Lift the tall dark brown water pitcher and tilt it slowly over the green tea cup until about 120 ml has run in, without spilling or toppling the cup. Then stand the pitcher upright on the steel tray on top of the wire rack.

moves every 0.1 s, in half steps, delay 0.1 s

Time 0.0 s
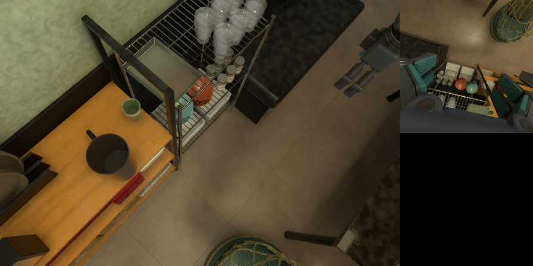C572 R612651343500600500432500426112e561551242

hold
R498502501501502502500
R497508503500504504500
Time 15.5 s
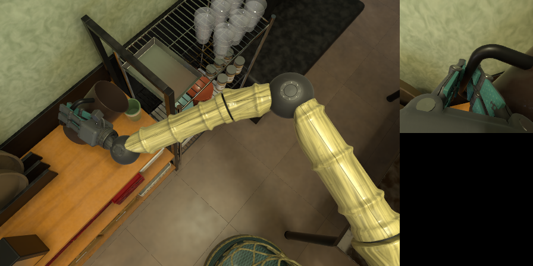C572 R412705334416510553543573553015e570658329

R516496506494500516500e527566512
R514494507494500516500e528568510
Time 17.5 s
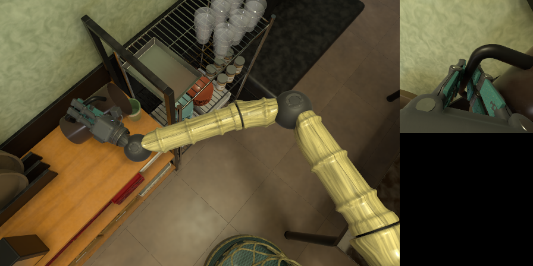C572 R418705337416496553524586546015e582685331

hold
hold
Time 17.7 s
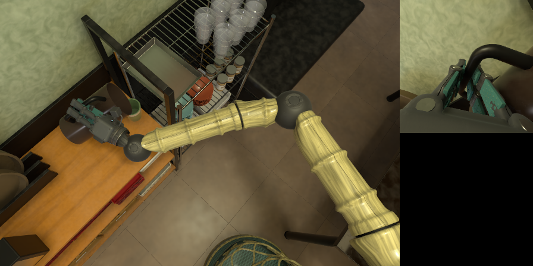C572 R418705337416495553524586546015e582685331

R503498497501500502500
R507500495500500504500e510524498
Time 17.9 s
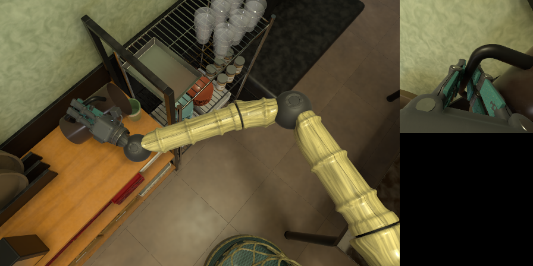C572 R418705337416495553524586546015e582685331

R507498497498500505500e512532497
R507494501498500505500e512530497
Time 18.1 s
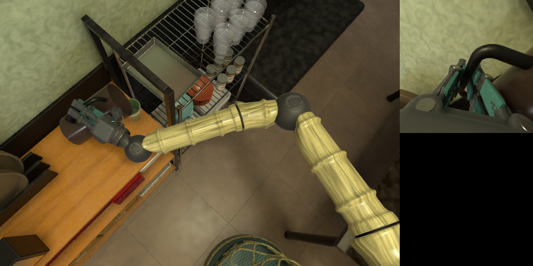C572 R419706337416494553523587545015e584689331

R507490501499500507500e514528496
R507492501499500507500e511530495
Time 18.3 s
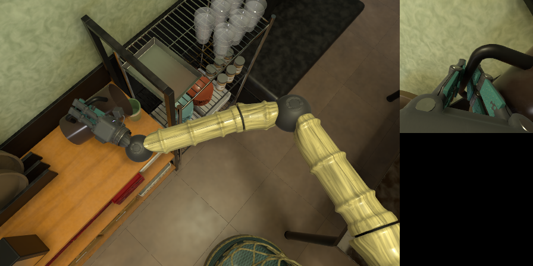C572 R420705337416493553521587544015e585692331

R507492501498500505500e511528495
R507490501498500505500e511528495
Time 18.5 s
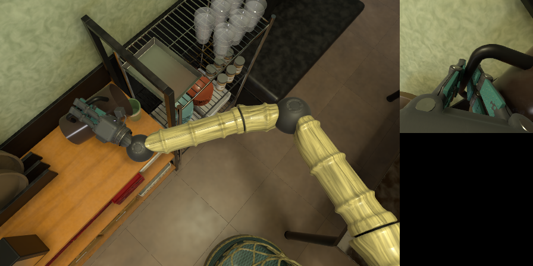C572 R421705338416492554519588543015e586695330

R507490501499500507500e510530493
R507492501499500507500e510528493
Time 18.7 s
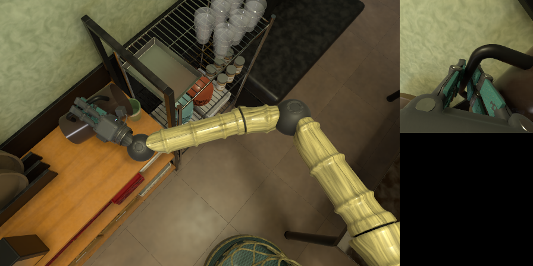C572 R421704338416491554518589543015e587697330

R507490501498500505500e508526494
R507488501496500506500e508526494
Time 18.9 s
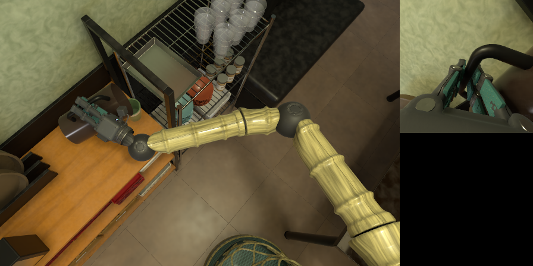C572 R422704338416490554516590541015e588701329

R507490501497500508500e508528492
R508490503e509528492
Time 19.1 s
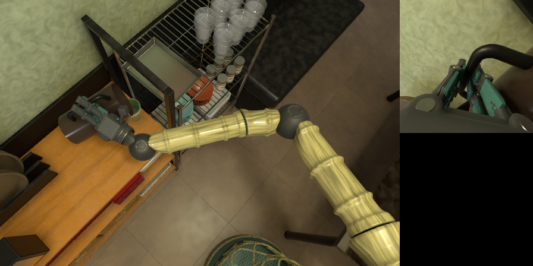C572 R423703339416489554514591540015e589703329

R505492502500500504500e507526491
R504490500498500505500e505524491
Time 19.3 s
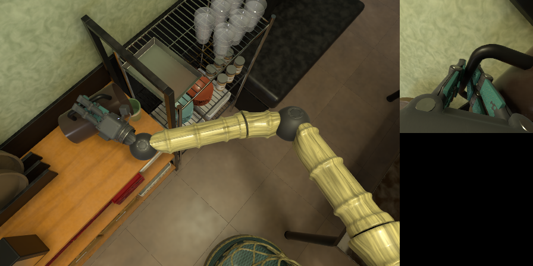C572 R423702339417488554513591540015e590706328

R504494498e504526489
R504492500500500504500e505524491
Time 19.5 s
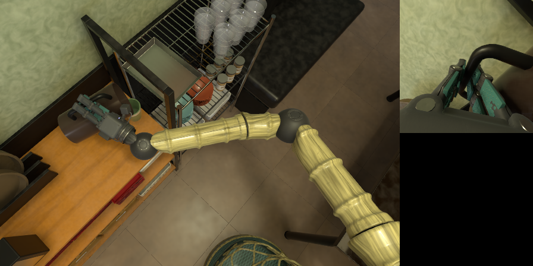C572 R424702339417488554511591539015e590709326

Re502524490
R502494499e500524489
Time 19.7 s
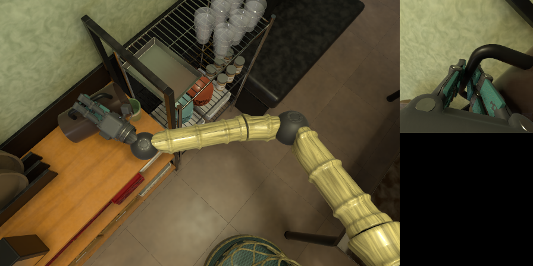C572 R424702340417486554510592539015e591712325

R502494499499500503500e502524488
R504494498e502524488
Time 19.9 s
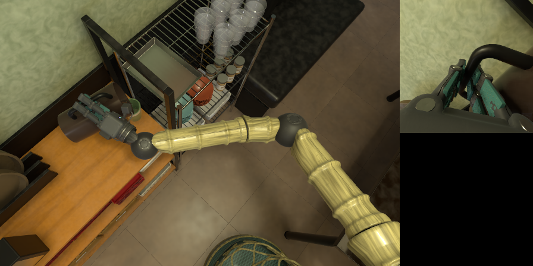C572 R424702340417486554510592539015e591713325

R504492498499502503500e502524488
Re502522488
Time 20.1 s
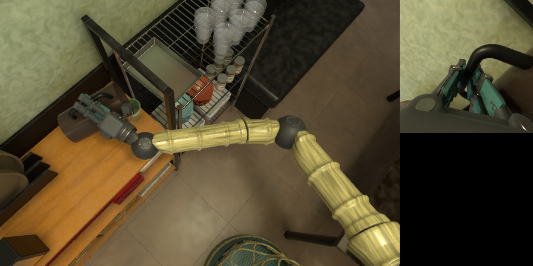C572 R425701340417486554510592538015e591717323

R502494499500500504500
R503494501
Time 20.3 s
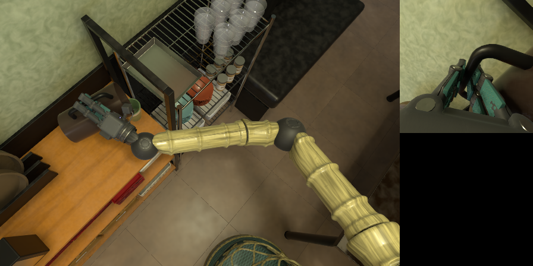C572 R425701340417486554509592538015e591719322

hold
R502494499
